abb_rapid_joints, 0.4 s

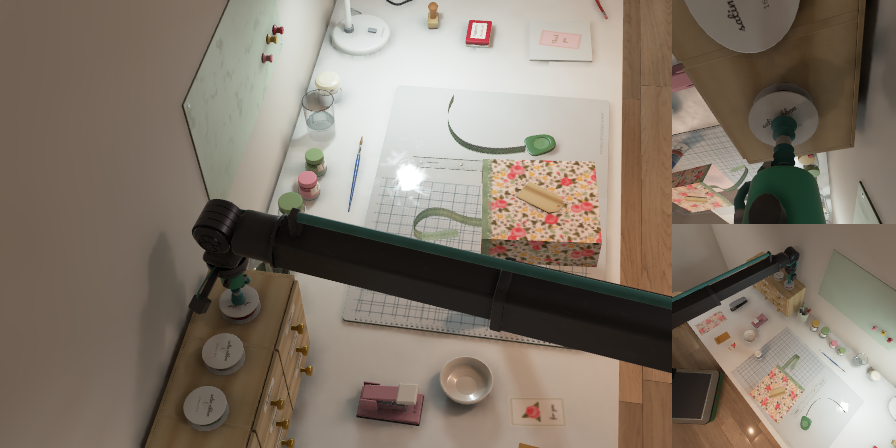R joints -37 92 317 310 0 -91 83, 930 675 243, 1 1 -100, 71 70 1, 40. Torso joints 663. Camera 24 951 1502, 57 -30 -76, -55 -83 -8
MoveAbsJ [-37.5,91.7,317.3,310.4,0.0,-91.2,82.7], vmax, fine, tool0;
g_MoveTo 40.0;
Set_torso [662.7];

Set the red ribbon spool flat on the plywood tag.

MoveAbsJ [-37.5,91.4,318.1,311.6,0.0,-91.5,82.6], vmax, fine, tool0;
